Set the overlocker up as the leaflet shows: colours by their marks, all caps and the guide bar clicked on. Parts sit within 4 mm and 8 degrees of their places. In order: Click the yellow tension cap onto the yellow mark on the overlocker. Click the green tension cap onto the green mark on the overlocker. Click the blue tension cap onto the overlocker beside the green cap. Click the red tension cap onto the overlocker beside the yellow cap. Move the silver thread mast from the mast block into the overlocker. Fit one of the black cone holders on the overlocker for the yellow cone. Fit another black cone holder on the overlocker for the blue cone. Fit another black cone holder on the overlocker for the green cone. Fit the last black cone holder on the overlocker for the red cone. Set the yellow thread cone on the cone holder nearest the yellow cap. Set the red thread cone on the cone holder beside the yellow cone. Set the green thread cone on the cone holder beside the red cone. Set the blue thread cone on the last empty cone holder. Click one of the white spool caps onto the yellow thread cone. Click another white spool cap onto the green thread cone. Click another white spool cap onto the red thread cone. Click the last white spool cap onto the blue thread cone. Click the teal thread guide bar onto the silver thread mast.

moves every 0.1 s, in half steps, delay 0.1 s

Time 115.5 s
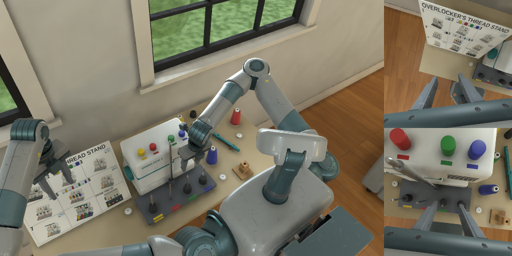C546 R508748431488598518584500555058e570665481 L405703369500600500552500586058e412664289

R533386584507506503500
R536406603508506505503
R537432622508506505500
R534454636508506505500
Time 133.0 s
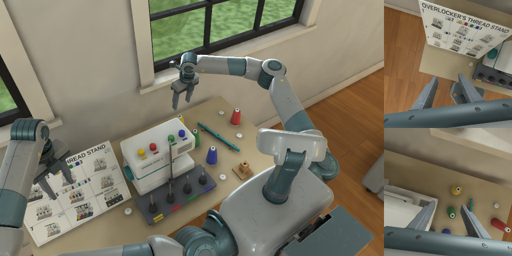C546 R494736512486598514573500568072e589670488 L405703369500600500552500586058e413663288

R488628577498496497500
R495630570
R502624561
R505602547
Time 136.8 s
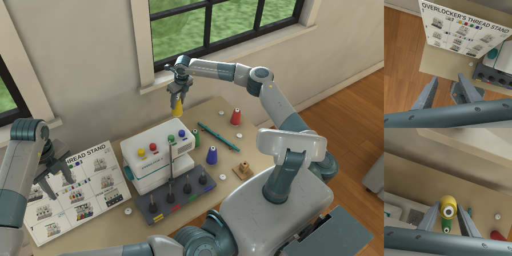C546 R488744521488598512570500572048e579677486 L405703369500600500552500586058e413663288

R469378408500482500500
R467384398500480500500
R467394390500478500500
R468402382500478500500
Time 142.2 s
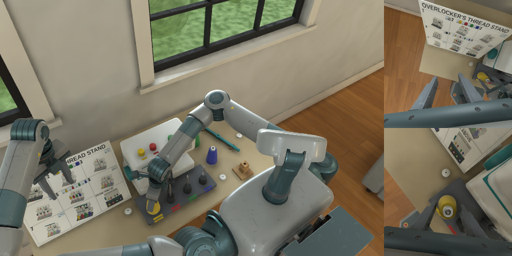C546 R468780401483599503518500598064e534689460 L405703369500600500552500586058e413663289

R502482499
R504464499
R510434501
R519404504
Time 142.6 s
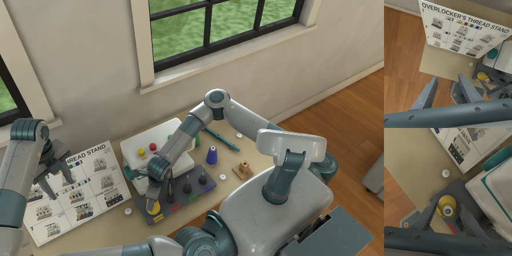C546 R469775401483599503518500598064e535686460 L405703369500600500552500586058e413663289

R535382510500506500500
R557374518500510500500
R581386529500514500500e563414542
R603406540500516500500
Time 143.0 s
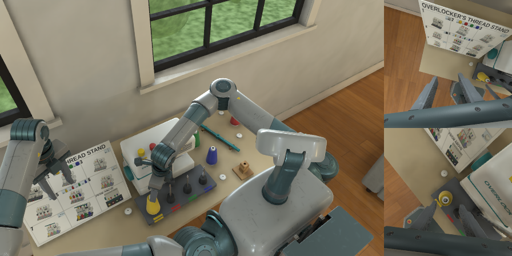C546 R476757403483598504522500598064e541674464 L405703369500600500552500586058e413663289

R619434554500518500500
R626458566500520500500
R630480578499522498500
R626494587499522498503
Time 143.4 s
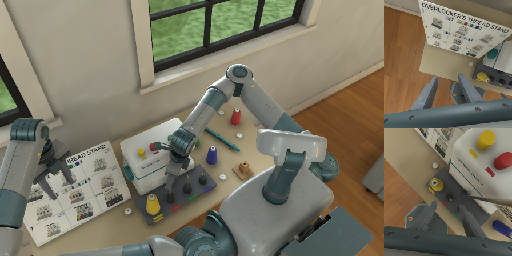C546 R491749411483598506531500595064e553667472 L405703369500600500552500586058e413663289

R620504596499524498500e634500566
R614508605501524497503
R605512613501524497500
R598512617502524499500
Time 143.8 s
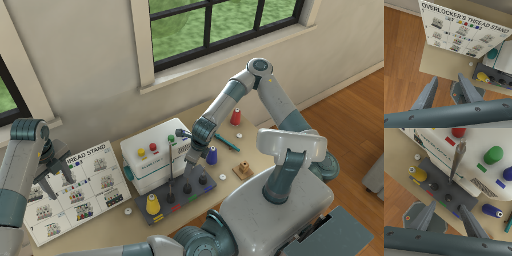C546 R510749427484598507542500591068e574666483 L405703369500600500552500586058e413663289

R593512624500524500500
R588512627500526500500e652520528
R581512631500526500500e648518518
R576514632502526499504e635518510
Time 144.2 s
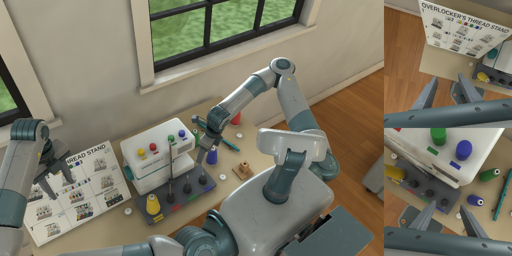C546 R524751446485598509554501584068e598669489 L405703369500600500552500586058e413663288

R571514635502526499500e626522503
R570514636502526499500e618522497
R568514637502526499500e608522494
R566512638500526500500e593522489
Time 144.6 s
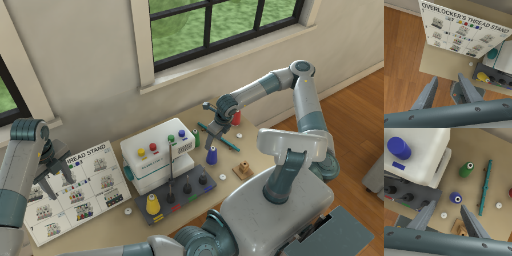C546 R534753467487598511565500576072e619672491 L405703369500600500552500586058e413663288

R565512639500526500500e588518488
R565514639502526499500
R562514639502524499500
R562514639503524501500
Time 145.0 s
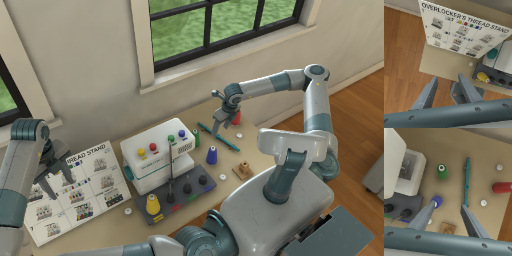C546 R544756489489599512575501566072e635675489 L405703369500600500552500586058e413663288

R564516638503524501500
R566516638503524501500
R567520635502522499500
R569522634502522499500e518512495
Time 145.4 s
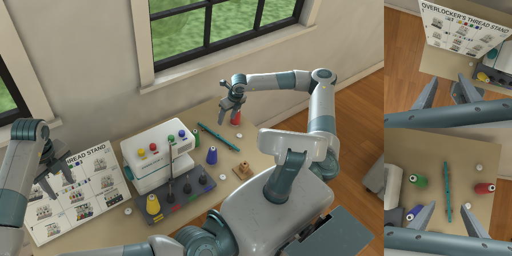C546 R555759514490599514584500554072e644680487 L405703369500600500552500586058e413663288

R570526633502520499500
R572530629503520501500
R573532622503516501500
R569532613503514501500
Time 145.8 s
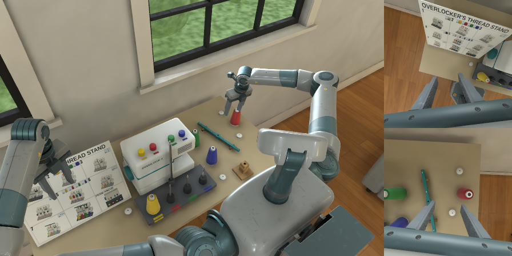C546 R565763532492599515589500546072e646681486 L405703369500600500552500586058e413663288

R555526591
R540518565
R523510535
hold
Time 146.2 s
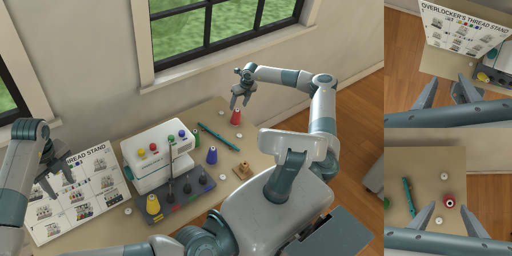C546 R573768547493599515591500542072e646685486 L405703369500600500552500586058e413663288

hold
hold
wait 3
R499498498
hold
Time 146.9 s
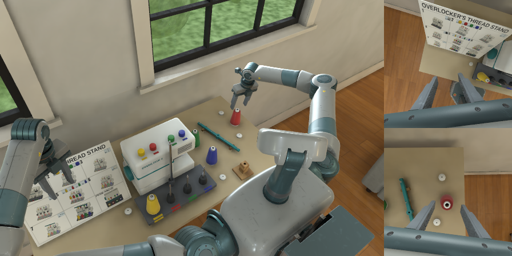C546 R574768548493598516591500542072e646685486 L405703369500600500552500586058e413663288

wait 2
R501510497
R501524497
R499548498
R499566498
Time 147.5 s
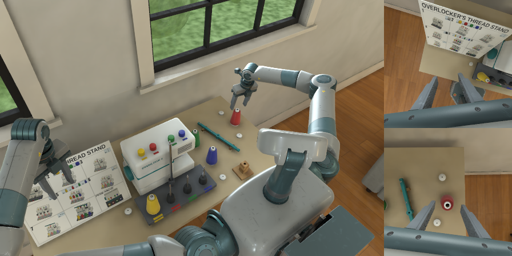C546 R574769548493598516591500542072e646686487 L405703369500600500552500586058e413663288

R499576498e481526508
R502578499e480528506
R502562499
R502546499
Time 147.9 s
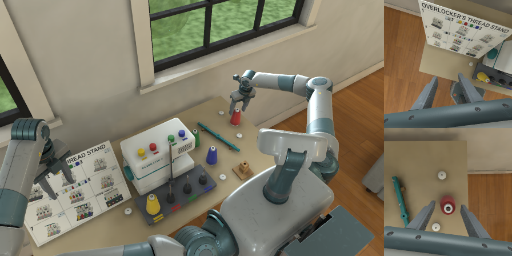C546 R573780548493598516591500542072e644690487 L405703369500600500552500586058e413663288

R502526499
hold
hold
R501500497500502500460
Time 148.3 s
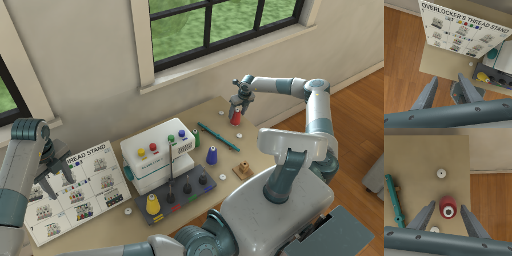C546 R573786548493598516591500542072e643692488 L405703369500600500552500586058e413663288

R501498497500502500460
R501498497500500500460
R502498499500500500490
R502496499500500500490
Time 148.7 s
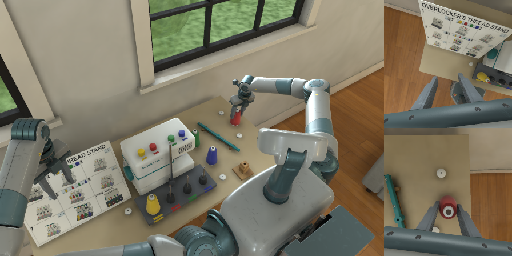C546 R573787547493598516591500542049e643692488 L405703369500600500552500586058e413663288

R502486499500500500490
R499470496
R494442483
R487420465
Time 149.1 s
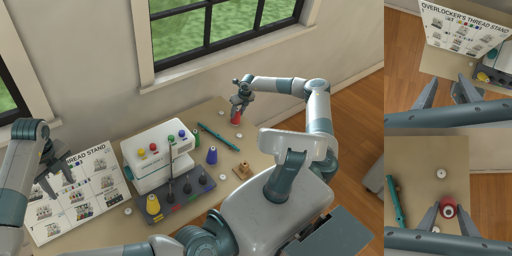C546 R573783547493598516591500542049e643691487 L405703369500600500552500586058e413663288

R475408440
R467404416500498500500
R458410399
R453418387498496501500
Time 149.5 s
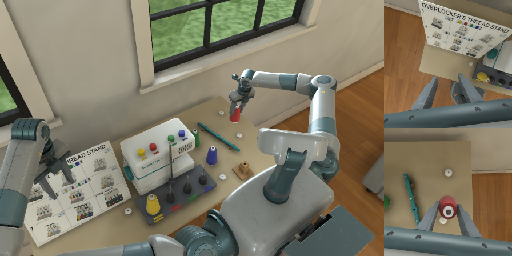C546 R568769536493598517591500542049e647685486 L405703369500600500552500586058e413663288

R450426380497496499500e494460499
R448434376497496499500
R446440373499494498500
R445444371
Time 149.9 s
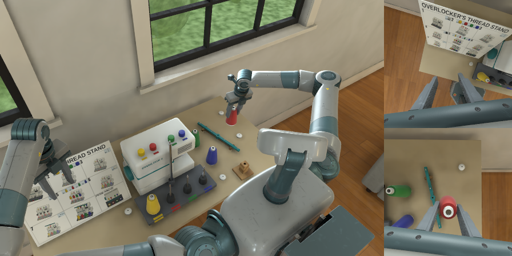C546 R560758518493598516590500544049e647679486 L405703369500600500552500586058e413663288

R443448368498494501500
R443450368498494501500
R441454369498494501500e446466512
R439456370498494501500e427462512
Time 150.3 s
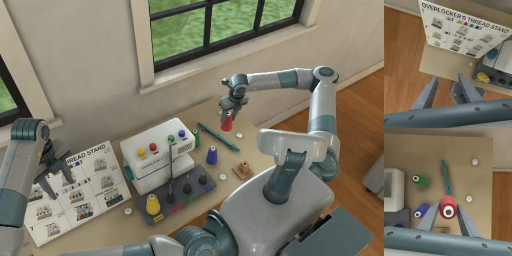C546 R552751500492598516589500546049e643676487 L405703369500600500552500586058e413663289

R438460368498494501500e419460512
R437462367497494499500e409462511
R436466370500494500500e398462509
R433468372500494500500e386460505
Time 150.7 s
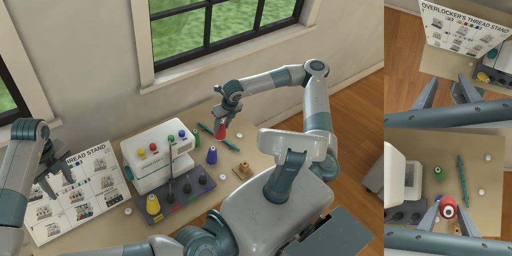C546 R540744477492598516587500549049e628668489 L405703369500600500552500586058e413663288

R429472372500494500500
R426476372498494501500
R422480374498494501500
R419482376498494501500e357470481
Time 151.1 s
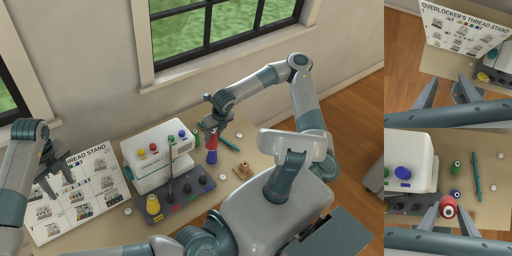C546 R530741459491598516586499552049e613663489 L405703369500600500552500586058e413663288

R415484381498494501500e353470472
R412484383498494501500e351472461
R408486385e351478454
R405488388498496501500e352482446
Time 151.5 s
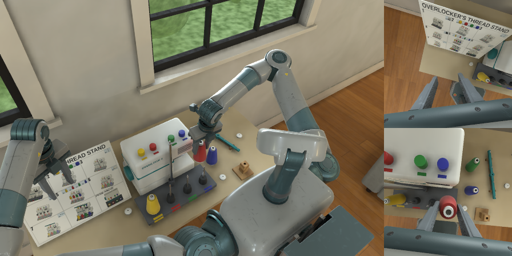C546 R516739441491598515584499554049e590658485 L405703369500600500552500586058e413663288

R400496391498496501500
R397504397498496501500
R398516406
R405522416
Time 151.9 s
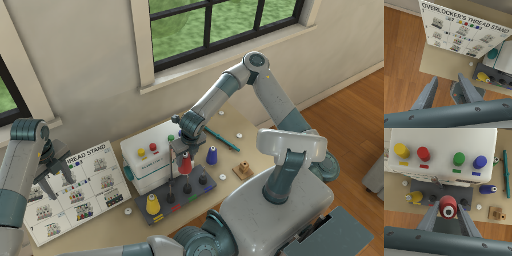C546 R498739422491599514583499556049e561656474 L405703369500600500552500586058e413663289

R424524435501498502500
R444520455
R469512475
hold
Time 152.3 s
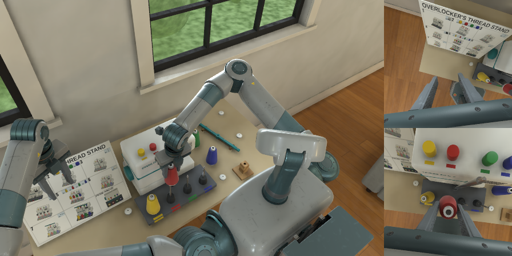C546 R487742414491598515583499556049e549659466 L405703369500600500552500586058e413663289

hold
hold
hold
hold
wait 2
